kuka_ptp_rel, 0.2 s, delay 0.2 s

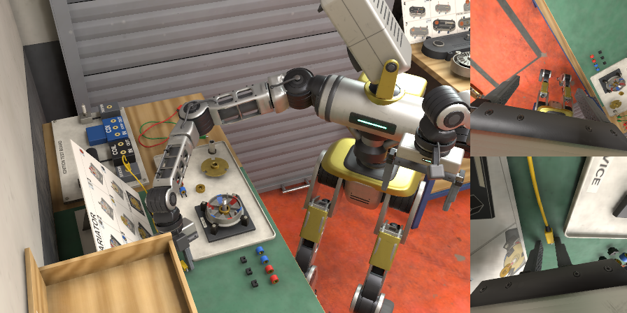R joints 62 57 -70 75 94 -69 -54, 521 -324 17, 15 35 -93, -92 39 0, 24. L joints 147 34 -114 96 -45 98 -125, 373 153 387, 0 0 -100, 0 -100 0, 110. Torso joints 378. Base. Camera 1165 158 1096, -67 -35 -66, -46 89 0

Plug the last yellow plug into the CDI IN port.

R: PTP_REL {A1 -0.13, A2 0.05, A3 -0.01, A4 0.06, A5 -0.01, A6 0.12, A7 -0.02}
